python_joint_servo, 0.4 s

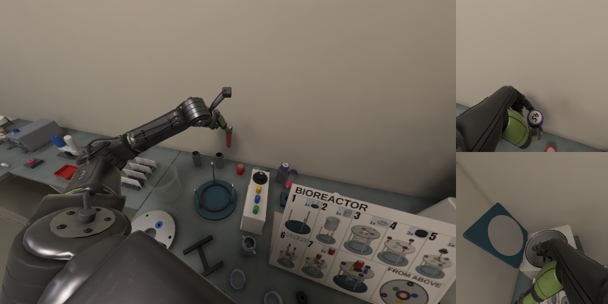R joints 25 95 30 140 -104 105 -36, 352 -376 1313, 85 21 -49, 16 -98 -15, 96, tips 15 -12 123, 21 106 124, 4 106 125, -13 107 122, -28 104 102. L joints 49 61 -38 117 39 -80 102, 545 302 1068, 43 -39 -81, -67 -74 0, 18, tips 16 -23 124, 15 -66 125, 7 -45 63, -10 -43 56, -22 -42 51. Torso joints 459. Base. Head 30 44. Camera 93 41 1432, 63 36 -69, 50 -87 0
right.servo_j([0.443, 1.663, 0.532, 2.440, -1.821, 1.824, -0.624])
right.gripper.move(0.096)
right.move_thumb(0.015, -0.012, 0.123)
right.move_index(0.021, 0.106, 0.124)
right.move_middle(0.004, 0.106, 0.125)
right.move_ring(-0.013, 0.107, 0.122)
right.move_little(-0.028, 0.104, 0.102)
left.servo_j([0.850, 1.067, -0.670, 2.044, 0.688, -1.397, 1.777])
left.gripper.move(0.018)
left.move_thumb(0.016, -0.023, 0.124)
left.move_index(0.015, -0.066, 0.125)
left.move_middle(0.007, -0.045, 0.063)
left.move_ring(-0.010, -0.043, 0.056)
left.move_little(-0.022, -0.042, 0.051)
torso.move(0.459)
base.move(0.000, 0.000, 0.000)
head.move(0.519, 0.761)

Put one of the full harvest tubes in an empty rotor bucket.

right.servo_j([0.442, 1.662, 0.530, 2.441, -1.824, 1.824, -0.623])
left.servo_j([0.740, 1.208, -0.648, 2.024, 0.587, -1.455, 2.037])
left.gripper.move(0.003)
left.move_thumb(0.017, -0.034, 0.122)
left.move_index(0.016, -0.056, 0.123)
left.move_ring(-0.011, -0.042, 0.056)
left.move_little(-0.021, -0.042, 0.051)
